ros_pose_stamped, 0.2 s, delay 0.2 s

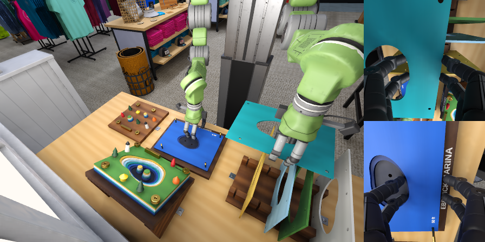R 447 -32 40, 1 0 -100, -100 -6 -1, 64, tips 18 -40 146, 18 40 147, -18 40 146, -18 -40 146. L 536 294 234, 0 0 -100, 100 1 0, 54, tips 18 34 146, 18 -36 146, -18 -32 146, -18 34 146. Base. Camera 873 235 622, -55 -44 -71, -54 83 -10
right_pose: {position: {x: 0.4473, y: -0.0322, z: 0.0400}, orientation: {x: -0.728, y: 0.685, z: -0.005, w: 0.002}}
right_gripper: {position: 0.0644}
right_thumb: {thumb_x: 0.0178, thumb_y: -0.0403, thumb_z: 0.1463}
right_index: {index_x: 0.0184, index_y: 0.0400, index_z: 0.1465}
right_middle: {middle_x: -0.0184, middle_y: 0.0398, middle_z: 0.1461}
right_ring: {ring_x: -0.0184, ring_y: -0.0403, ring_z: 0.1463}
left_pose: {position: {x: 0.5364, y: 0.2938, z: 0.2337}, orientation: {x: 0.703, y: 0.711, z: -0.002, w: 0.000}}
left_gripper: {position: 0.0542}
left_thumb: {thumb_x: 0.0181, thumb_y: 0.0341, thumb_z: 0.1462}
left_index: {index_x: 0.0184, index_y: -0.0362, index_z: 0.1463}
left_middle: {middle_x: -0.0184, middle_y: -0.0323, middle_z: 0.1463}
left_ring: {ring_x: -0.0184, ring_y: 0.0337, ring_z: 0.1464}
base: {forward: 0.0000, left: 0.0000, turn_left: 0.000}

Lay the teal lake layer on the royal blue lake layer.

right_pose: {position: {x: 0.4471, y: -0.0319, z: 0.0423}, orientation: {x: -0.728, y: 0.685, z: -0.005, w: 0.002}}
right_gripper: {position: 0.0667}
right_thumb: {thumb_x: 0.0179, thumb_y: -0.0406, thumb_z: 0.1463}
right_index: {index_x: 0.0184, index_y: 0.0409, index_z: 0.1465}
right_middle: {middle_x: -0.0184, middle_y: 0.0406, middle_z: 0.1461}
right_ring: {ring_x: -0.0184, ring_y: -0.0409, ring_z: 0.1463}
left_pose: {position: {x: 0.5361, y: 0.2938, z: 0.2341}, orientation: {x: 0.703, y: 0.711, z: -0.003, w: 0.000}}
left_gripper: {position: 0.0396}
left_thumb: {thumb_x: 0.0182, thumb_y: 0.0106, thumb_z: 0.1397}
left_index: {index_x: 0.0184, index_y: -0.0003, index_z: 0.1345}
left_middle: {middle_x: -0.0184, middle_y: 0.0002, middle_z: 0.1347}
left_ring: {ring_x: -0.0184, ring_y: 0.0015, ring_z: 0.1361}
base: {forward: -0.0001, left: -0.0002, turn_left: 0.000}
